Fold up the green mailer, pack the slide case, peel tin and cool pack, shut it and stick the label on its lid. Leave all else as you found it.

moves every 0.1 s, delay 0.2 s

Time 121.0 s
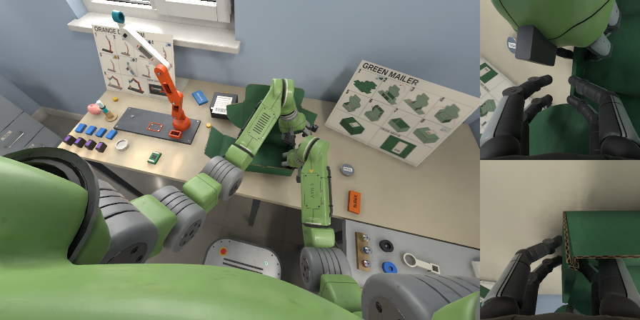C560 R559674350504593536401500512005t519498644i518519643m482518645r482498644e554632252 L561653365545589497412545513024t518520646i518480647m482480646r482520646e490618307

hold
Rt500503499m500492498
hold
L499504500
R499504499i500493498 L499509500
Rm500493498 L499511500
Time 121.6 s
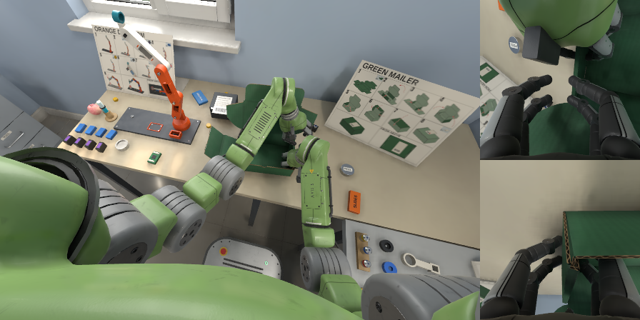C560 R559674350504593536401500512005t519498644i518520643m482519645r482498644e554632252 L562652366545589497412545513025t518520646i518480647m482480647r482520646e490617307

L499510499
L499507499
L499505499
Lt500504502
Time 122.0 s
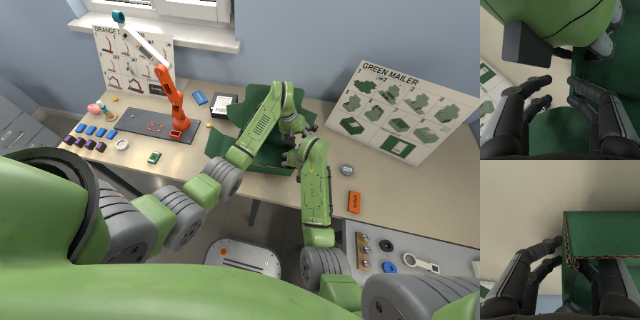C560 R559674350504593536401500512005t519498645i518520643m482519645r482498644e554632253 L562656366545589498412545513022t518517645i518480647m482480647r482519646e490619307

Lt500505502r500502501
Lt500506503
R499507499 L499508499t500507503r500503501e499507500
R499509499e500501499 L497512500t500508503e498508498
R499509499 L496515500t500509503r500504502
R499509499 L497518500t500512504
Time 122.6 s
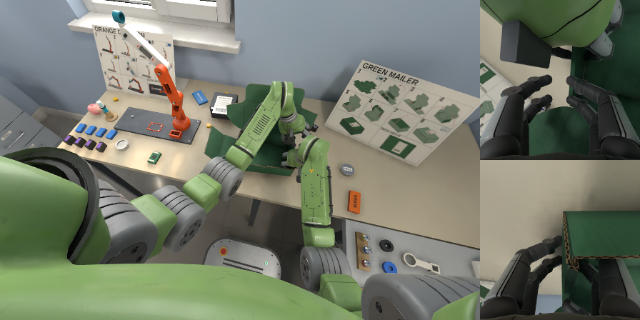C560 R559673351504593536401500512005t519498645i518519643m482519645r482498644e554632253 L562655366545589498412545513020t518516645i518480647m482480647r482519646e490618307

L497521500t500514504r500507503
Rt500504498 L497522499t500517505r500510504
L498521499t500521507r500513505
Lt500524508r500516506
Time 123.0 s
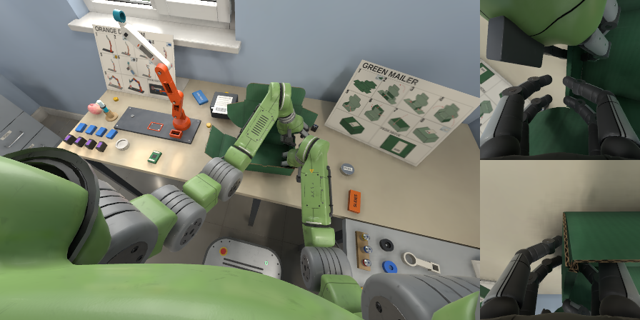C560 R559674352504593537401500512005t519498645i518519643m482518645r482498644e554632254 L561657367546589498412546513015t518511643i518480647m482480647r482513644e489620308

Lt500527508r500518506
Lt500529508r500520506
Lt500531508r500521507
Lt500533508r500523507
